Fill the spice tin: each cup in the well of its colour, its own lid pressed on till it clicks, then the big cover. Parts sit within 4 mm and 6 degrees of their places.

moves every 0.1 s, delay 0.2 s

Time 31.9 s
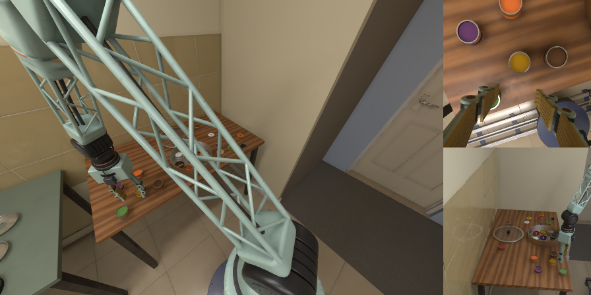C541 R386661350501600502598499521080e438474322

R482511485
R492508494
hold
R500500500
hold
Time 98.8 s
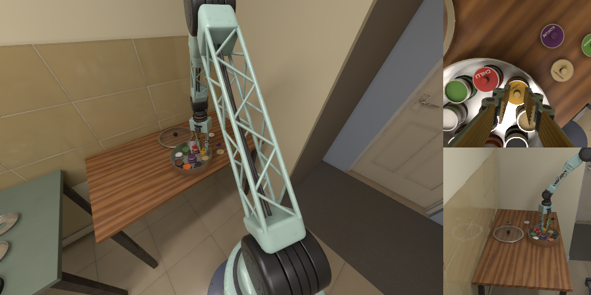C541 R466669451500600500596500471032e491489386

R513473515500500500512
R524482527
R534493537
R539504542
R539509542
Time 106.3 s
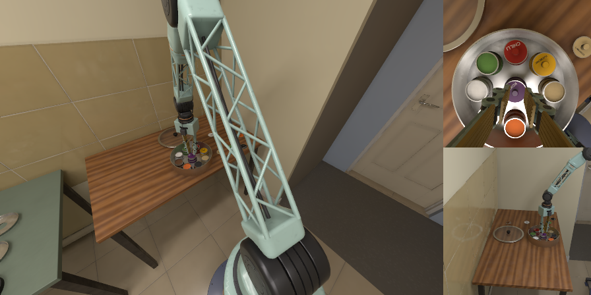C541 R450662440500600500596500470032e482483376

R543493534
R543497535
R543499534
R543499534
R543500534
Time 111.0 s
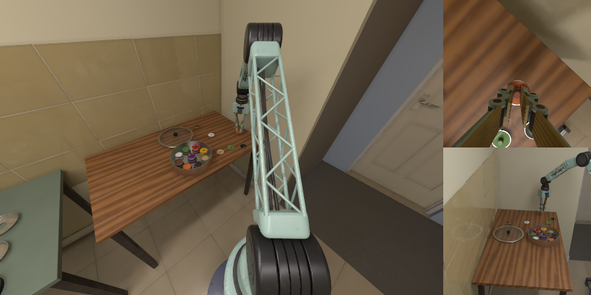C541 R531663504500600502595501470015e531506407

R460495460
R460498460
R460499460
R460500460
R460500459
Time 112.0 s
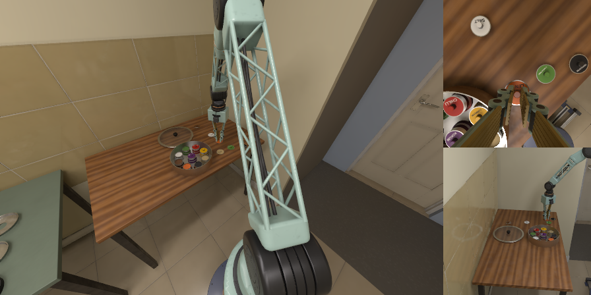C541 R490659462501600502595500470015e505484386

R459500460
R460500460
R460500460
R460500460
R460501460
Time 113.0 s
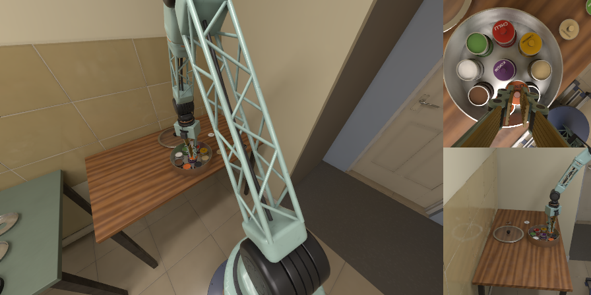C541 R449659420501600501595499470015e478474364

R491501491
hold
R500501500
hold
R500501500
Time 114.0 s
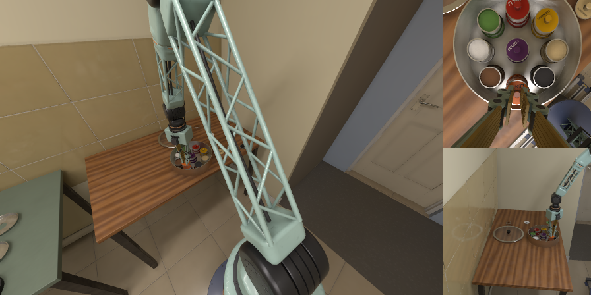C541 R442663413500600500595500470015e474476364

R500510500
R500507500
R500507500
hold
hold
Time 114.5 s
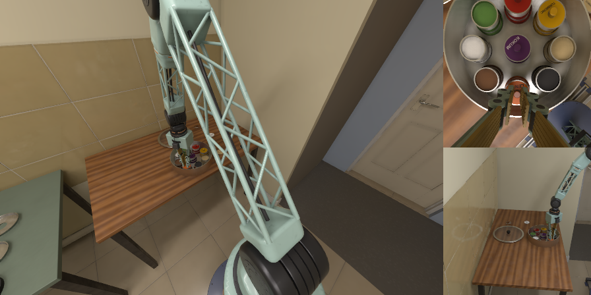C541 R442669414500600500595500470015e472480368

R500503500500500500517
R500501500
R500500500
hold
hold
hold
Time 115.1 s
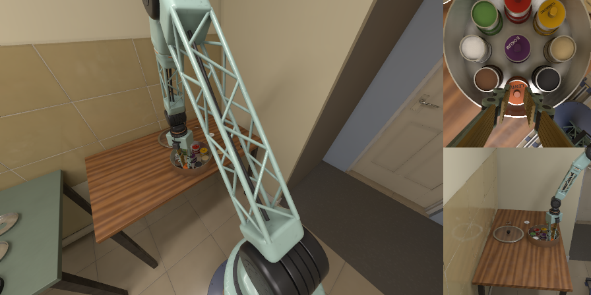C541 R442669414500600500595500470032e472480368

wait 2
R500492500
R501484501
R509478507
R518479515500500500512
R530483524
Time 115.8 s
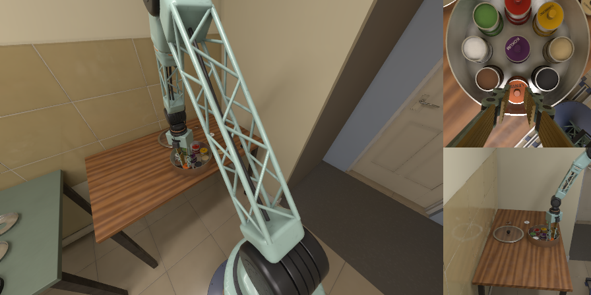C541 R442665414500600500595500470032e475477365

R537487530
R541493534
R541497534
R541499533
R541500534
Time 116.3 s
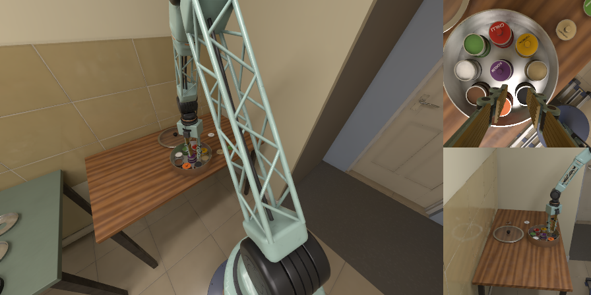C541 R460658428499600500595501470044e489475370

R542501534
R541503534
R541508533
R540512533
R536518529
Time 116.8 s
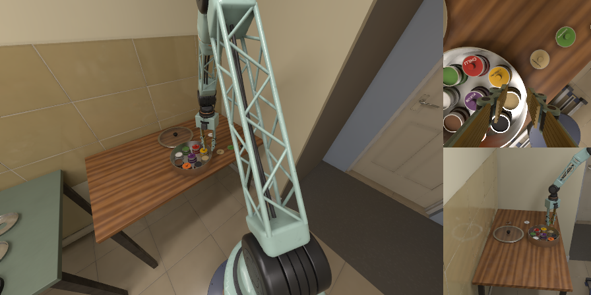C541 R481658446499600499595501470044e503479381

R529523524
R518524515
R508520507
R502511502
hold
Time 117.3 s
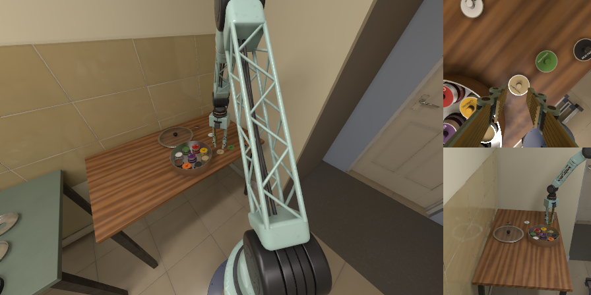C541 R496668458499600499595501470044e510489391

hold
hold
R499510500
R499520500
R499523500
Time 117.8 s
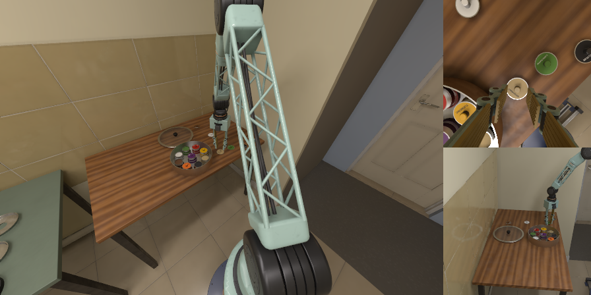C541 R496670459500600500595500470044e509490393

R500517499
R500509500
hold
hold
R500500500500500500460
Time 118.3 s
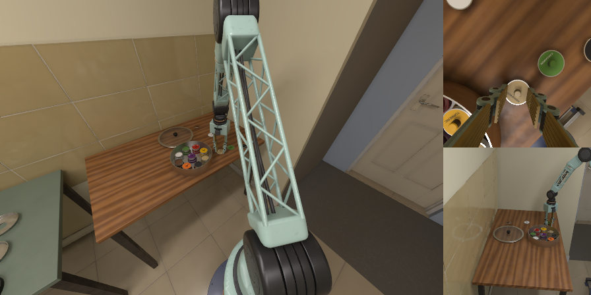C541 R496679458500600500595500470044e509495396

R500500499500500500460
R500500499500500500460
R500500500500500500469
hold
hold
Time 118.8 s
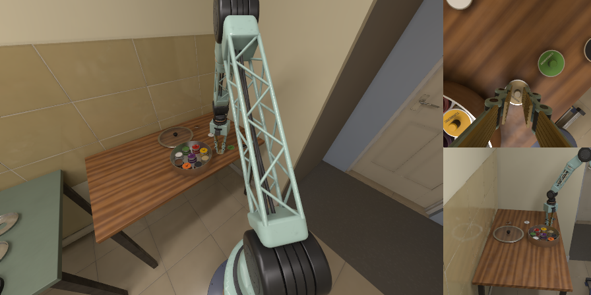C541 R496679458500600500595500470015e508494396

hold
hold
R500492500
R500482500
R498467497
R494460494
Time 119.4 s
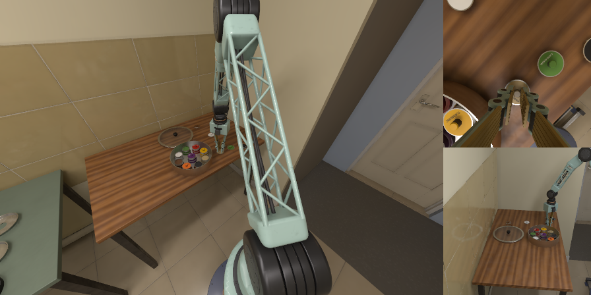C541 R496675458500600500595500470015e509492394

R484462485
R475472477
R467486469
R463494464
R462500464
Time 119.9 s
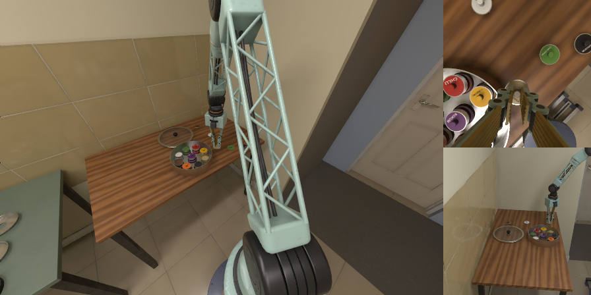C541 R489660451500600501595500470015e507481383

R465500467
R473500475
R481500483
R491500492
hold
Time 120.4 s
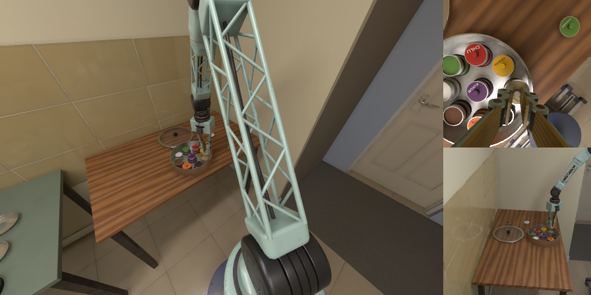C541 R471659434501600501595499470015e493475373

hold
hold
R500509500
R500517500
R499522500
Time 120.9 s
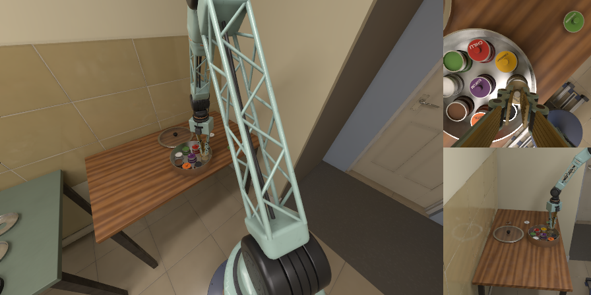C541 R470659433500600500595500470015e494476373

R500519499
R500514500
R500510500
R500508500
R500508500
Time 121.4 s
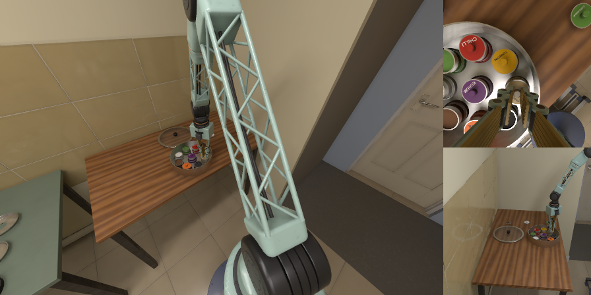C541 R470669433500600500595500470015e491482379

hold
hold
hold
hold
R500503500500500500517
R500501500
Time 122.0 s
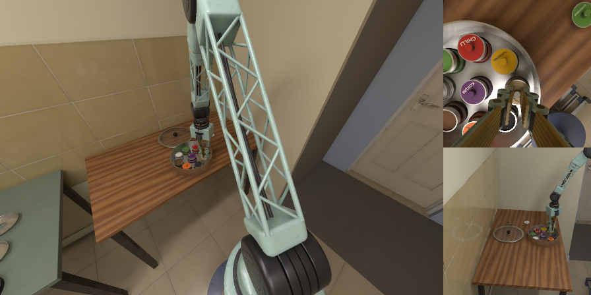C541 R470670433500600500595500470015e491482380

R500500500
hold
hold
hold
hold
hold
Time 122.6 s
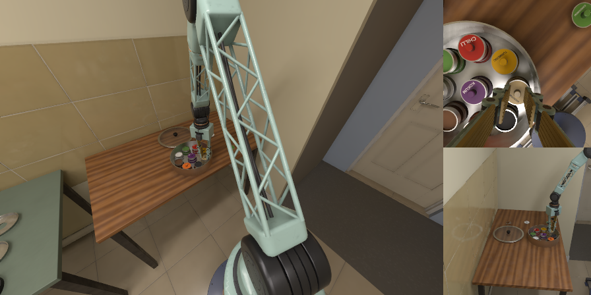C541 R470669433500600500595500470032e491482379

R500493500
R501484500
R507475503
R515474509500500500512
R529480517
R540489523
R547496528
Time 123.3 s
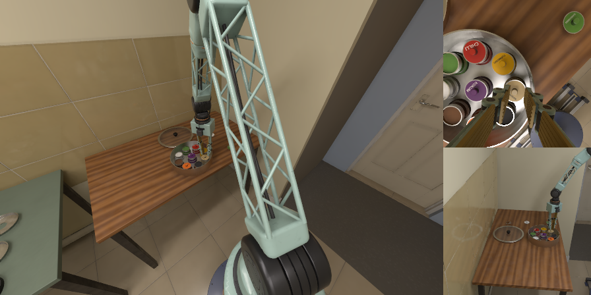C541 R474659436500600501596500470036e498476375

R548498527
R548500528
R548500527
R549501528
R548501527
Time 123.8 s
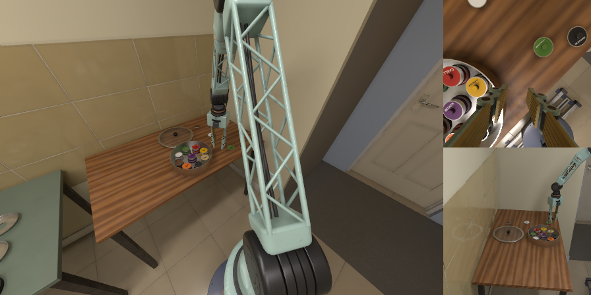C541 R496657448499600500595501470044e511477381

R548502528
R548503528
R548507527
R547511527
R542518524
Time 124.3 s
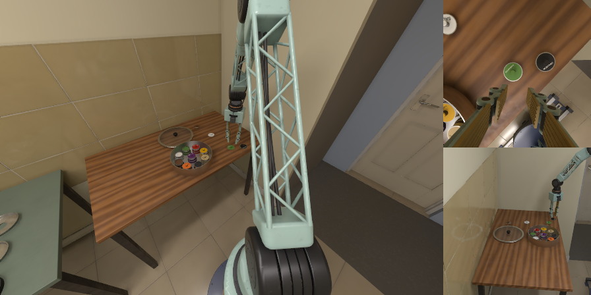C541 R524658464499600499595501470044e530484390

R535524520
R522525513
R511521506
R502512502
hold
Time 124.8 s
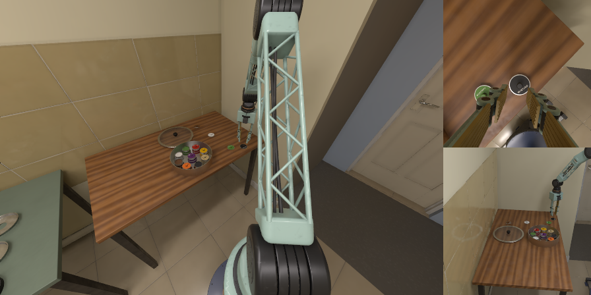C541 R541667474498600499595501470044e539493398

hold
hold
R500510500
R500519500
R500523501
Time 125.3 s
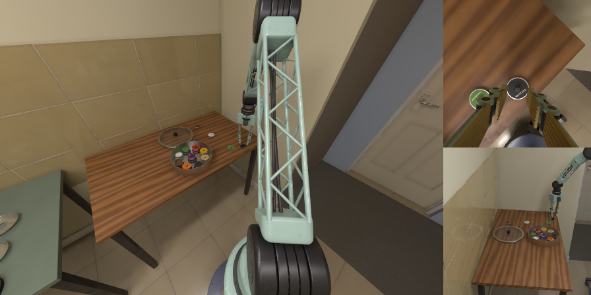C541 R542670475500600500595500470044e539496400

R500518500
R500509500
hold
R500500500
R500500500500500500460
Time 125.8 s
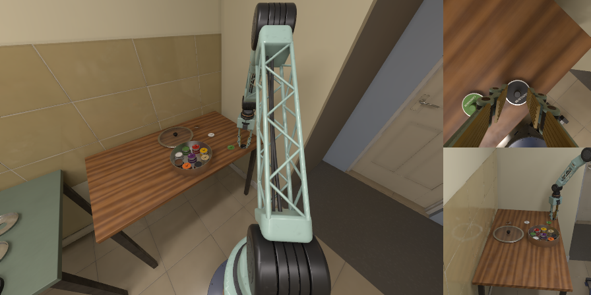C541 R542679475500600500595500470044e539500403

R500501500500500500460
R500500500500500500460
hold
R500500500500500500466
hold
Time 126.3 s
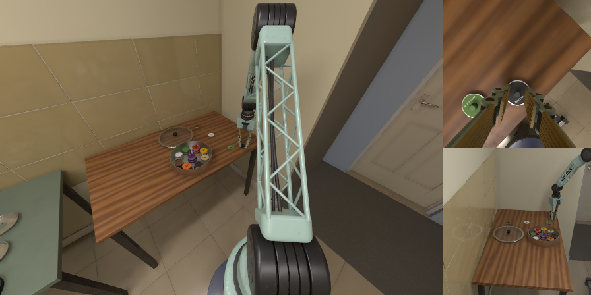C541 R542679475500600500595500470020e539500403

hold
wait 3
R500492500
R498482499
R492470494
R483464488
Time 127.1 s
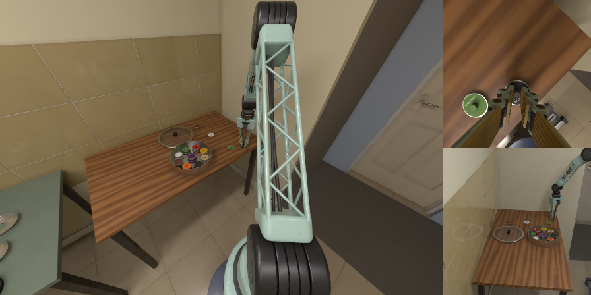C541 R542676475500600501595500470015e539498402

R472466480
R464474475
R458484471
R455490469
R455495469
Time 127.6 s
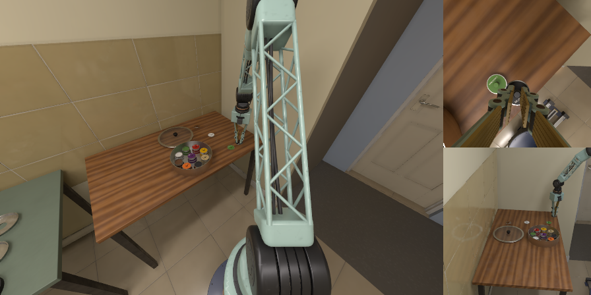C541 R527661464501600502595500470015e529484389

R454497469
R455499468
R454500468
R454501469
R454501469
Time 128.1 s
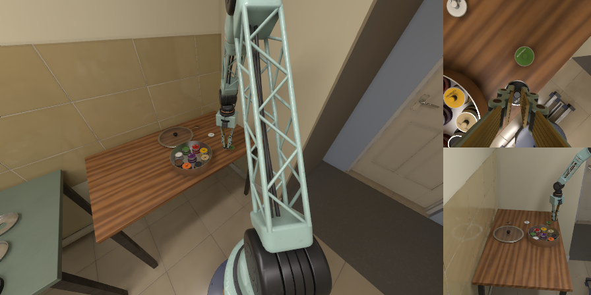C541 R505659449501600502595499470015e517478382

R454500468
R454500468
R454501468
R455501469
R457500470
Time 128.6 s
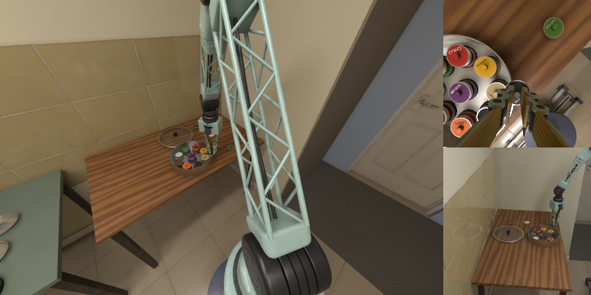C541 R479659431501600502595499470015e498473372

R460500473
R469500479
R478500486
R489500493
hold
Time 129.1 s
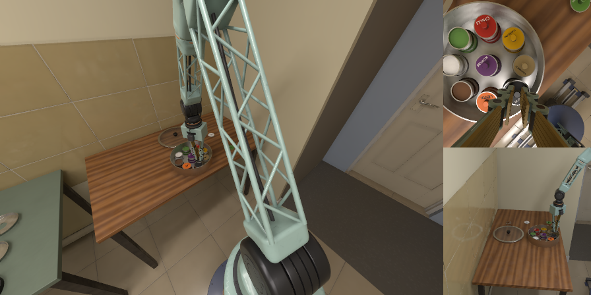C541 R462659419501600501595499470015e488472366

R500501500499500501500
hold
hold
hold
R500508501
R500517501
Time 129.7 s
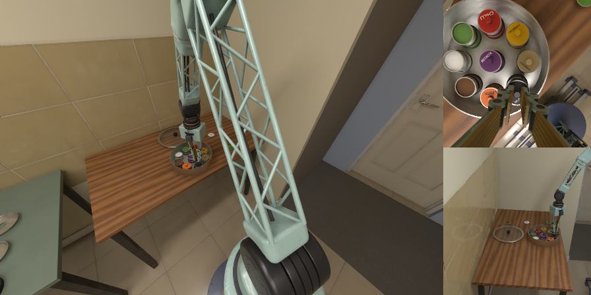C541 R460659417500600500595500470015e486472366

R500521501
R500519499
R500514500
R500510500
R500507499
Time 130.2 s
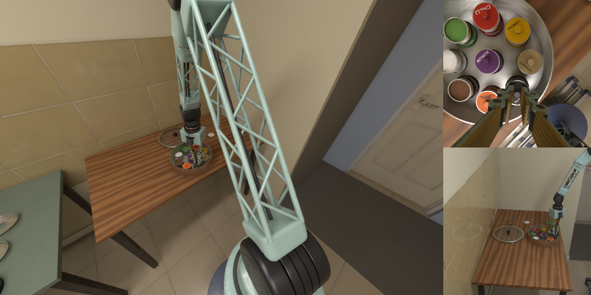C541 R460668418500600500596500470015e483478371

R500507499
R500507500
hold
hold
hold
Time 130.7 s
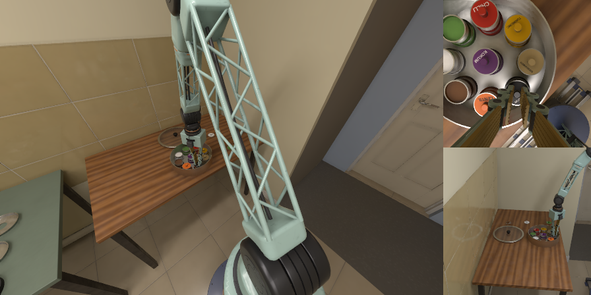C541 R460670418500600500596500470015e483479372

R500503500500500500517
R500501500
R500500500
hold
hold
hold
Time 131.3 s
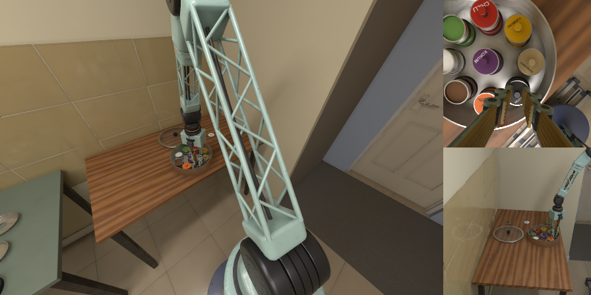C541 R460669418500600500596500470031e483478372

hold
R500492500
R502483502
R511477509
R521478519500500500512
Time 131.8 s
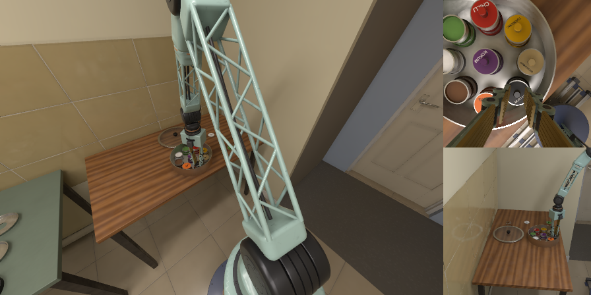C541 R460667418500600500596500470032e484476370

R532482530
R538488536
R542494540
R542497540
R543499540
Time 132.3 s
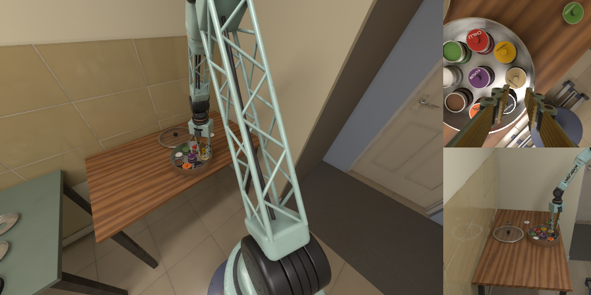C541 R474658431499600500596501470044e498474373

R542501539
R542501540
R542503540
R542507539
R541510538
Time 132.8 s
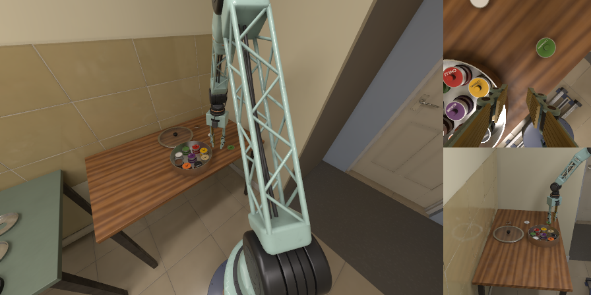C541 R496658452499600499596501470044e513480384

R538518535
R532524530
R520526519
R510521509
R503512503
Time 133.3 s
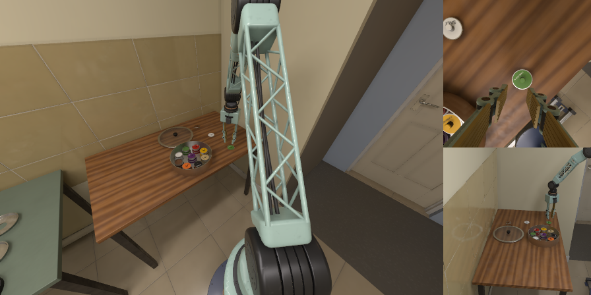C541 R515666470499600498596501470044e523492396

hold
hold
R499500500
hold
hold
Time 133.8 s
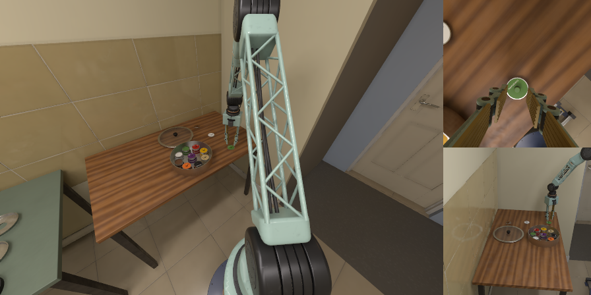C541 R517670471500600500596500470044e523494398

R500510500
R500519500
R500523500
R500517499
R500509500
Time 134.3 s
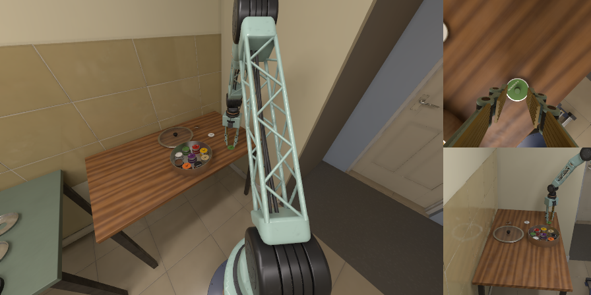C541 R517676471500600500596500470044e523497401

hold
R500500500
R500500500500500500460
R500501500500500500460
R500500500500500500460
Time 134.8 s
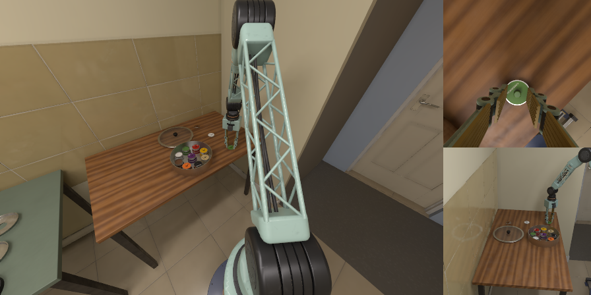C541 R517679471500600500596500470044e523499402

R500500500500500500460
R500500500500500500469
hold
hold
hold
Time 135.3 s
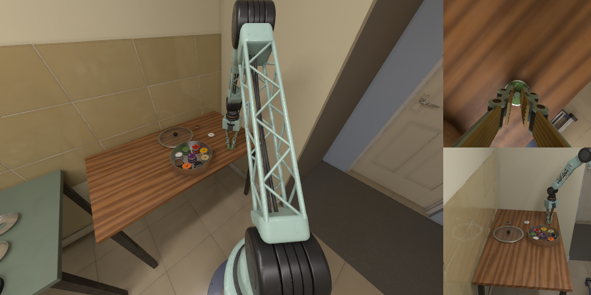C541 R517679471500600500596500470015e523499402

R499492500
R498482499
R491470498
R481465497
R468468495
R458475493
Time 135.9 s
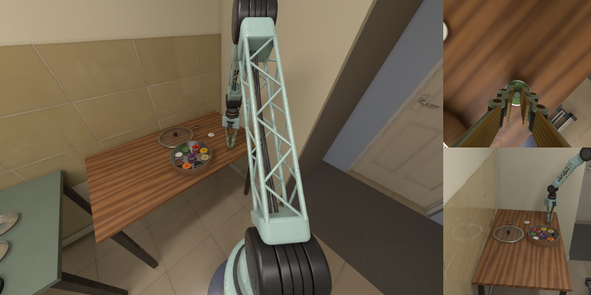C541 R514670471500600501596501470015e520492396

R451484493
R448490492
R447495492
R447497492
R447499492
